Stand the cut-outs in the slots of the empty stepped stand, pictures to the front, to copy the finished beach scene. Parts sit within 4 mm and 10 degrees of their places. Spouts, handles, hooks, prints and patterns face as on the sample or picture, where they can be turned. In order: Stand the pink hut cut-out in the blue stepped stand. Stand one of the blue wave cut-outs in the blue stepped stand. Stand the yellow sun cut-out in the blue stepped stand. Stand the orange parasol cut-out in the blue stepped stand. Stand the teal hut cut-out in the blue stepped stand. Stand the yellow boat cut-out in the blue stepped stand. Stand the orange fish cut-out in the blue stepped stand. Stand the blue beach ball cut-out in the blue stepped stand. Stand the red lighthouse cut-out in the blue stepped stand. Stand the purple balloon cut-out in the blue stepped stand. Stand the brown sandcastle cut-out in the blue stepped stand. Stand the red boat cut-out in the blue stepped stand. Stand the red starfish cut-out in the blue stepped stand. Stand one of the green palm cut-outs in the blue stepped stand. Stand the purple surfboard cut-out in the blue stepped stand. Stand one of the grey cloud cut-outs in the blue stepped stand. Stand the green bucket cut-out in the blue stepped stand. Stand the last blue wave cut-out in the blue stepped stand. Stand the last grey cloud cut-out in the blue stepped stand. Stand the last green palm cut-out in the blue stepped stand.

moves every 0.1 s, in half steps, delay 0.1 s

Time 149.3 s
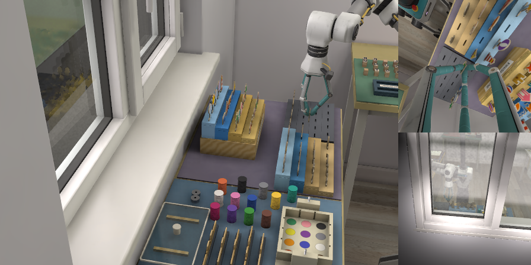C532 R587704603499600500402499521000t500492699i504503699m496503699e650631671

R553516392
R548528402
R535542427
R524552452
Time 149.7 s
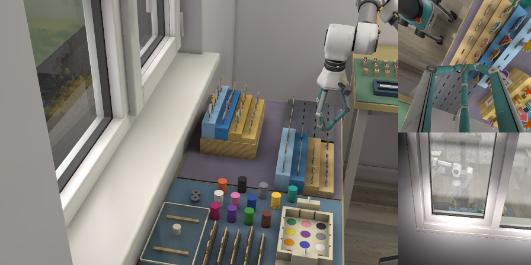C532 R596708585499600501402499521000t500492699i504503699m496503699e646625663

R513556477e479516494
R505550490
R501534497
R501520497
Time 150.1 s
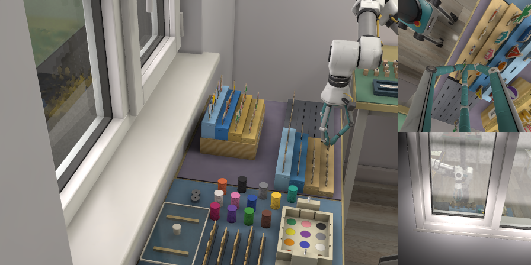C532 R598717581500600500402500521000t500492699i504503699m496503699e641626660

hold
hold
hold
R501500496
R499504496
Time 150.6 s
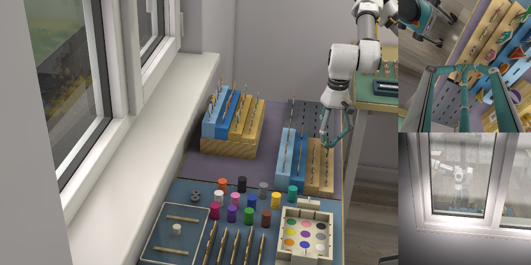C532 R598719581500600500402500521000t500492699i504503699m496503699e641627660

R501510496
R501514497
R501516497499500503500
R504516499499500504500
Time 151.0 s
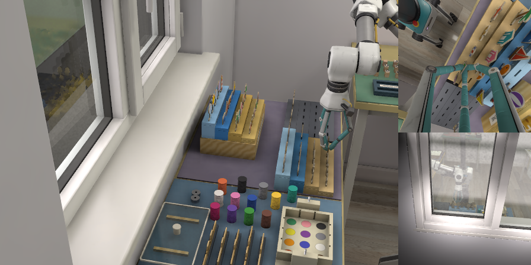C532 R598721581500600500402500521000t500492699i504503699m496503699e640628660

R504512499499500504500
hold
hold
hold
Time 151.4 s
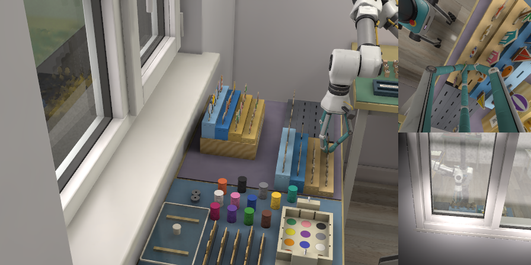C532 R598723581498600499402498521000t500492699i504503699m496503699e640629661

Rt500496499i504502499m496502499
Rt500497499m496502500
Rt500497499i504502500m495503500
Rt500495500i506503501m494503501
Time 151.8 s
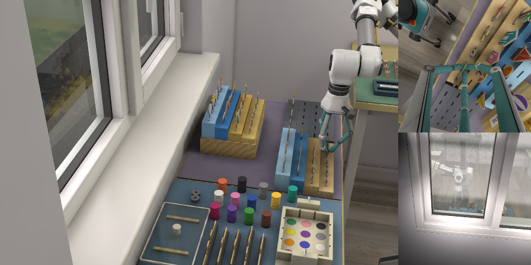C532 R598723581498600499402498521006t500489698i507504698m493504698e640629661

Rt500495501i506503501m494503501
Rt500496502i506503501m495503501
hold
Ri502501500
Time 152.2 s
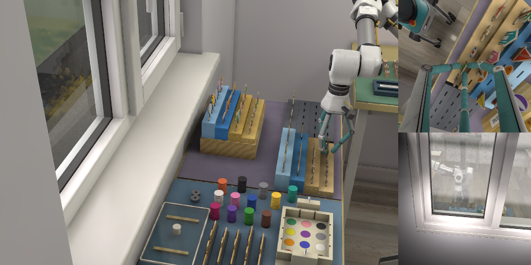C532 R598723581498600499402498521020t500483699i514508699m486508700e640629661

hold
hold
hold
hold
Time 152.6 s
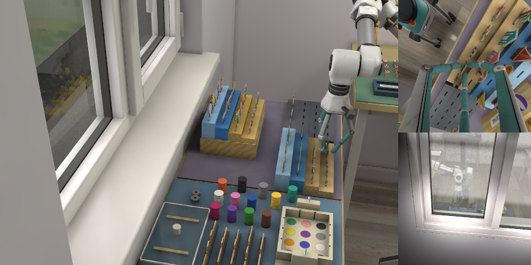C532 R598723581498600499402498521022t500483699i515509699m485509700e640629661

hold
R497478499
R494456502
R489432518e527484512
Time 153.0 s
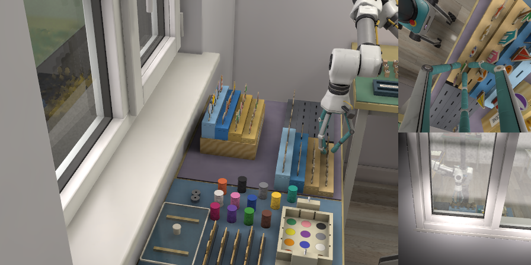C532 R598721581498600499402498521022t500483699i515509699m485509700e640629661

R485424539e537486524
R478428566e544498538
R472438589e546512550
R465454606501500497500e543524555
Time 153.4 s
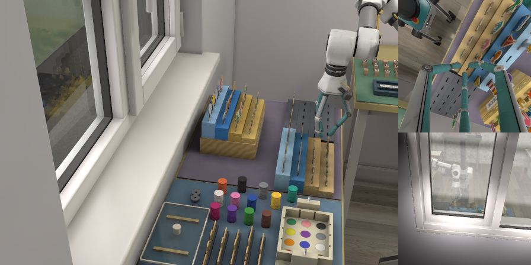C532 R595709589497600499402498521022t500483699i515509699m485509700e646626664

R463468613e538530553
R462484616e533534548
R460496616e529536545
R460506616502502499500e526538542
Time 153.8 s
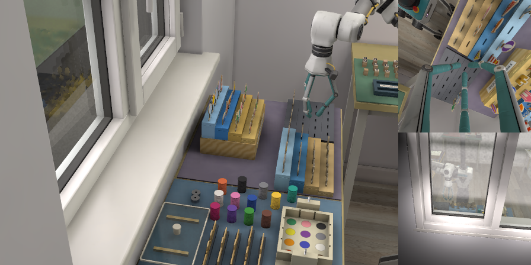C532 R588705608499600499402499521022t500483699i515509699m485509700e653630673

R462516616e521540537
R463532611
R466546602504500499500
R474560580
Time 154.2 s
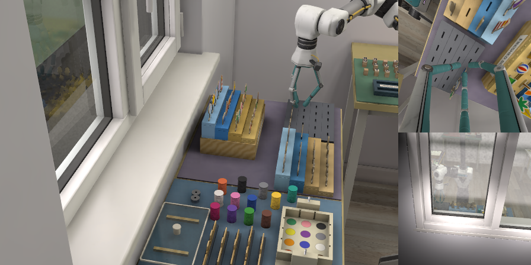C532 R582708628499600499402500522022t500483699i515509699m485509700e658637680

R482568554
R490564528
R497550509500500500500e495526510
R500530500e495512504
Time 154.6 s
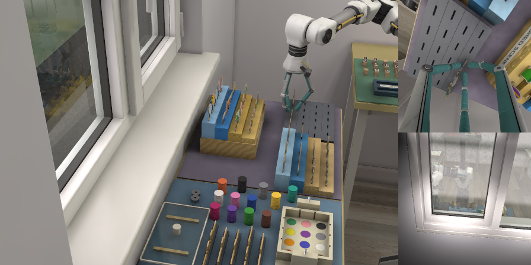C532 R578720638500600500402500522022t500483699i515509699m485509700e658644684

hold
hold
hold
R505502496t500503500i498499500m503498500
R507506496t500505500i496498500m505497500
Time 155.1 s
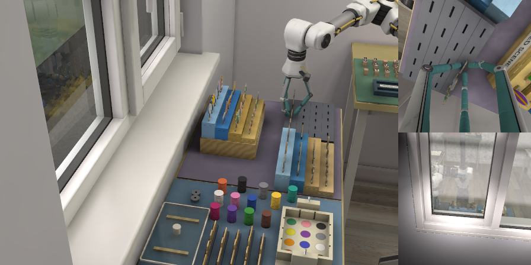C532 R578723638500600500402500522022t500483699i515509699m485509700e658645684

Rt500505500i496498500
Rt500505500i496498500m505497500
Rt500505500i496498500m505497500
Rt500505500i496498500m505497500
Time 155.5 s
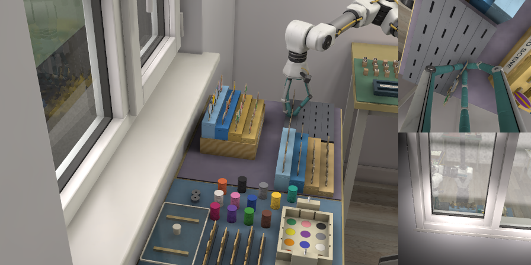C532 R579724638500600500402500522008t500490699i510506699m491505700e658646685

R501492497t500501500i496497500m501499500
R501484497i496497500
R501462496t500500499i496497500
R501438491t500504499i498498499m504497498
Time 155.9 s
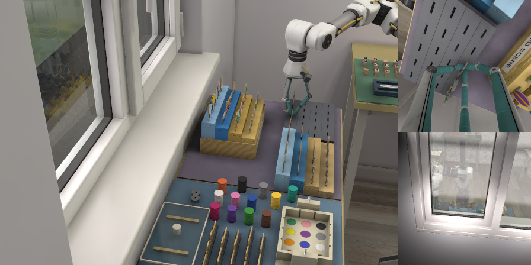C532 R579723638500600500402500522004t500490700i506504700m493504700e658645685

R501412470t500509497i492495496m511494496
R502398447t500514495i486491493m516490493e486454469
R500400418t500515494i484490492m517489492e472444454
R500414397i484490492e461446445
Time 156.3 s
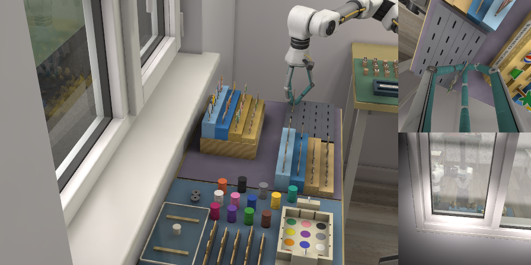C532 R579708633500600500402500522000t500492699i504503699m496503699e658640682

R498440379e453452440
R499464368e447460435
R499482361e444466432
R499494361e444474432
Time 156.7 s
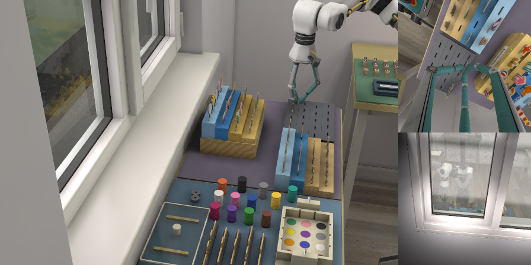C532 R578699613500600500402500522000t500493699i504503699m496503699e651631672

R497504370e442482431
R499516382e448490439
R500540411
R502560441
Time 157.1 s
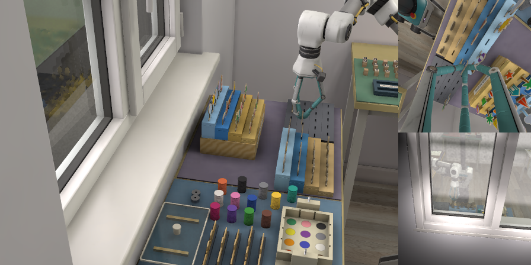C532 R578700591500600501402500522000t500493699i504503699m496503699e641626659

R503568470
R502562487
R501542496
R501522497
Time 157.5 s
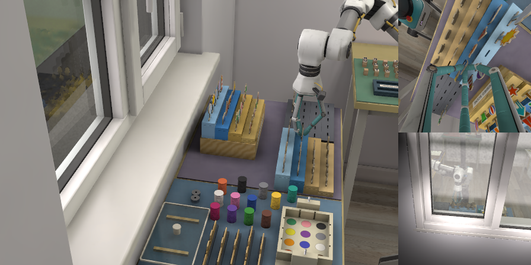C532 R578711585501600500402500522000t500493699i504503699m496503699e636629656

hold
Rm515488492
hold
hold
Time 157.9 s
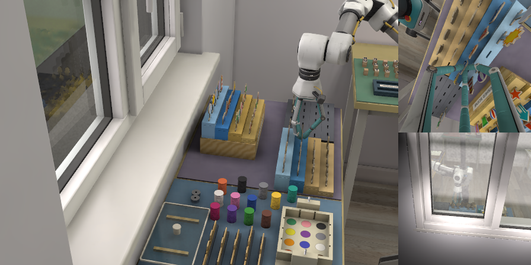C532 R578713585500600500402500522000t500492699i504503699m496503699e635630657

R499502498
R499506498
R499512498
R501516497501500502500e497502499
R502518499499500503500e501508508
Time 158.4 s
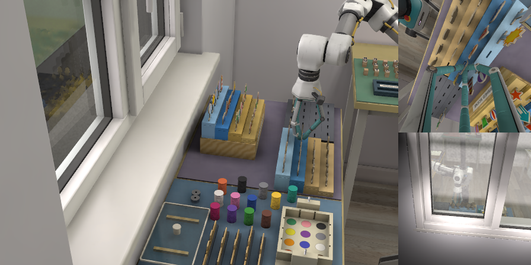C532 R578714585500600500402500522000t500492699i504503699m496503699e635631657

R502516499e501508508
R502510499
R501506497498500501500
R501500497
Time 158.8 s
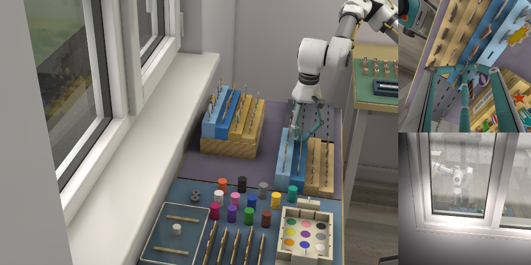C532 R578717586499600499402500522000t500492699i504503699m496503699e635631657

hold
hold
Rt500497499i504501499m497502499
hold
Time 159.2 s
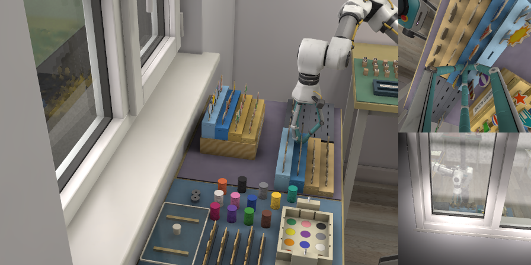C532 R578717586499600498402499522000t500492699i504503699m496503699e635632658

Rt500497499i505502500m497502499
Rt500497499i506503501m495502500
Rt500494500i506503501m494503500
Rt500492502i506503501m493503501
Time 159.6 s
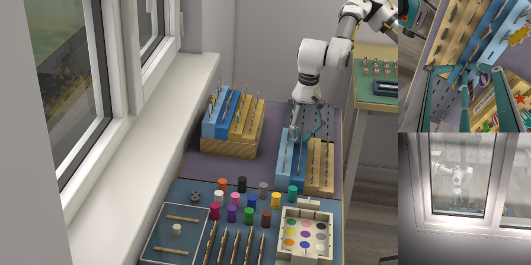C532 R578718586499600498402500522009t500488697i510506698m492506698e635632658

Ri506503501m494503502
Rm496502501
Ri502501500
hold
